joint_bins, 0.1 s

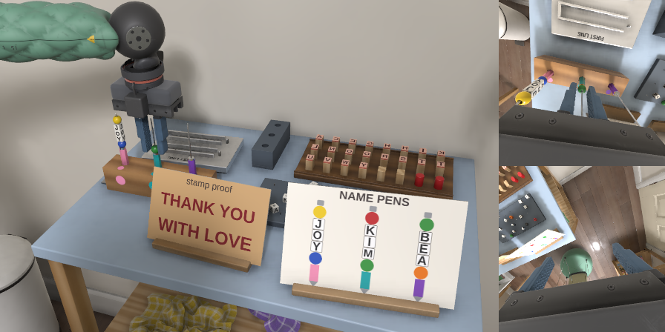R joints 121 50 -96 103 -67 102 -125, 718 -254 328, 0 0 -100, 0 -100 0, 110. L joints 118 61 -117 109 -78 84 -124, 725 385 102, 0 0 -100, 22 -98 0, 21. Torso joints 486. Camera 154 -184 553, 71 46 -54, 52 -85 -3

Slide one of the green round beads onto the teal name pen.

128 128 128 128 128 128 128 255 128 128 128 128 128 128 128 66 128
